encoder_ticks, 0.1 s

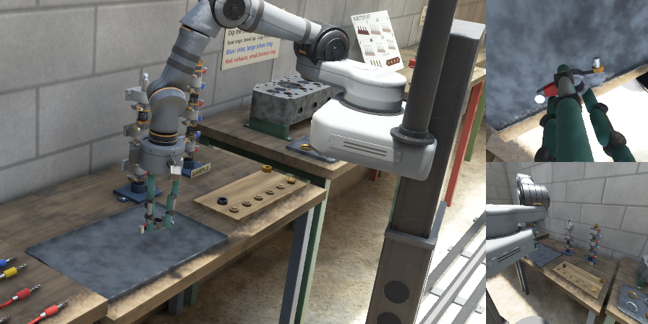R joints 16 -68 65 94 -5 24 45, 454 270 101, 0 1 -100, 1 -100 -1, 38. Torso joints 835. Base. Camera -172 1478 812, 31 -87 -37, -92 -38 12
2225,1280,2788,3116,1989,2317,2558,38,835,0,0,2048

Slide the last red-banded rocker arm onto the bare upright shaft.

2240,1294,2752,3131,1980,2341,2628,35,835,0,0,2048
